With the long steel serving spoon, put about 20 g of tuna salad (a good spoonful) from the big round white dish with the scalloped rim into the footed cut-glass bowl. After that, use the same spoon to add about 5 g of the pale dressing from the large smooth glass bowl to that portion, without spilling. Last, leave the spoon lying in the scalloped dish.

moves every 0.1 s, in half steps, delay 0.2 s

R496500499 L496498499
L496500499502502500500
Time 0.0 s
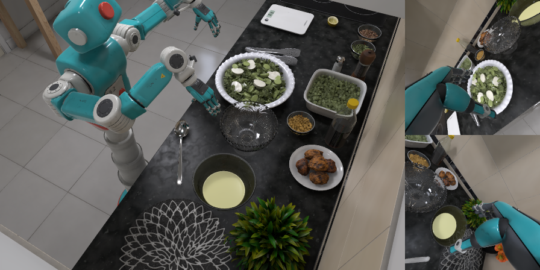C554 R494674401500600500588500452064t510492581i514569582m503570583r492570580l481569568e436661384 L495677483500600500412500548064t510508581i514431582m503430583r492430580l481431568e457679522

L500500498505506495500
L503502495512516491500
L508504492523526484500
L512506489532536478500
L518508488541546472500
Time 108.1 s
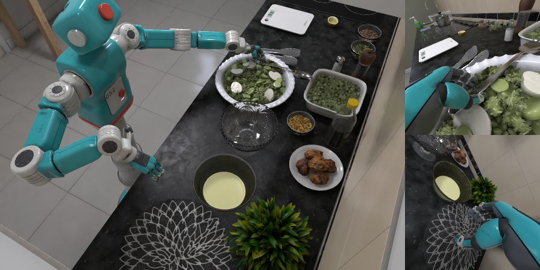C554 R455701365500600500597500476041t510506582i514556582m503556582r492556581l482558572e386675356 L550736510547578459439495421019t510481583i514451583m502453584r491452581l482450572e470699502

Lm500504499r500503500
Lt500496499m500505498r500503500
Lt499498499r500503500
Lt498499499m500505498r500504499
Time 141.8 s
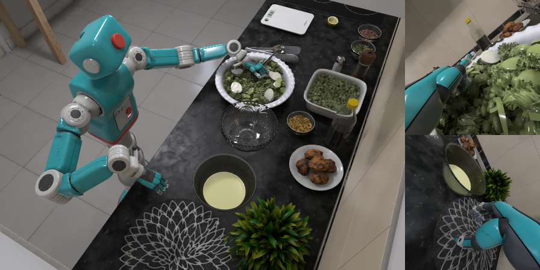C554 R455723365500600500597500476041t510506582i514556582m503556582r492556581l482558572e388704356 L546740486526585455417544535000t542437552i515467547m503467550r491448570l481470541e470721503

Lm500500498r500505498
Lt497499500r500504498l500500499
Li500500498m500500498r500503498l500500499
Lm500500498r500502498
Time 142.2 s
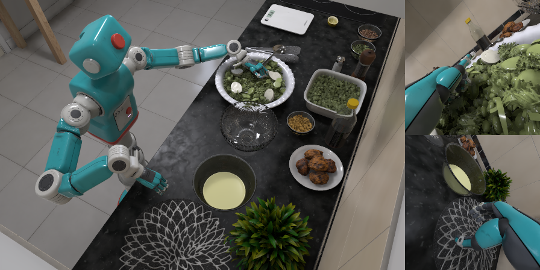C554 R455723365500600500597500476041t510506582i514556582m503556582r492556581l482558572e388704356 L546741486526585455417544535000t542436552i515467546m503467548r492455565l481470540e470721503

Li500500498m500500498r500502498
Li500500498m500500498r500502498
Li500500498m500500498r500502498l500500499
Lr500503497
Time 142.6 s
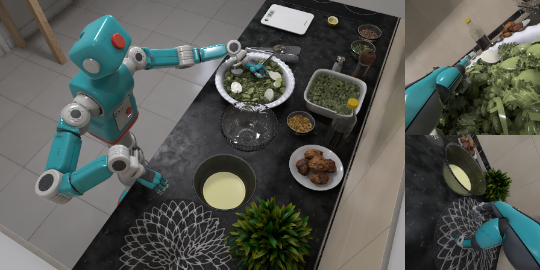C554 R455723365500600500597500476041t510506582i514556582m503556582r492556581l482558572e388704356 L546741486526585455417544535000t540436552i515467544m503467545r492458563l481470539e470721503

Lt502500500i500500498m500500498r500504497
Lt503501500r500503496
Li500500497m500499497r500502497l500500499
Lm500499497r500502497
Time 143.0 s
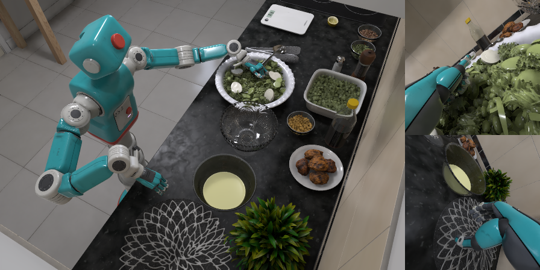C554 R455723365500600500597500476041t510506582i514556582m503556582r492556581l482558572e388704356 L546741486526585455417544535000t541436552i515468542m503467543r492462559l481470539e470721503

Lr500502496
Li500499498r500502496
Li500499498m500499497r500502496l500500499
Lr500502496
